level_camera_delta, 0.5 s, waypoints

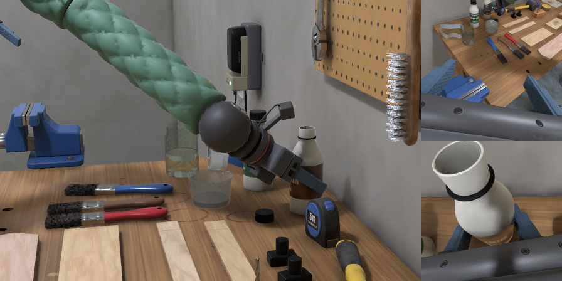R 171 396 1190, 74 59 33, 40 0 -91, 58. L -487 175 1529, 76 46 -46, -56 10 -82, 110. Camera 454, -1 26 97, 100 2 0

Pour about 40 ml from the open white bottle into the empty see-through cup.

R500501501500500500497 L500500500500500500500
